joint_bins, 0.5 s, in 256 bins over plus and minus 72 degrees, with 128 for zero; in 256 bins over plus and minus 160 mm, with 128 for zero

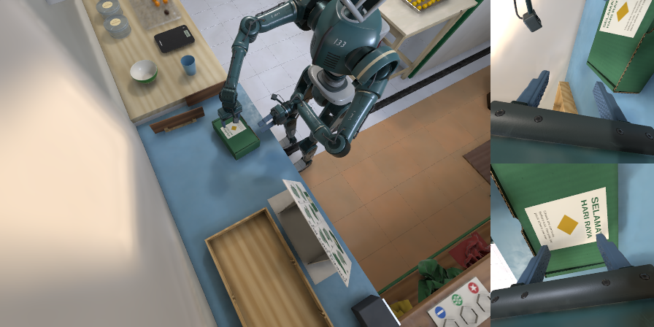R joints 90 5 -115 55 104 -69 -47, 573 -44 97, 2 -1 -100, 100 7 2, 73. L joints 61 31 -103 121 -21 -98 12, 474 95 164, 97 7 -24, -24 -3 -97, 70. Torso joints 489. Base. Camera 819 562 1129, -18 -33 -93, -87 48 0

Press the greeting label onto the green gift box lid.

144 145 131 142 134 117 122 209 128 128 128 128 128 128 128 163 127 128 128 128
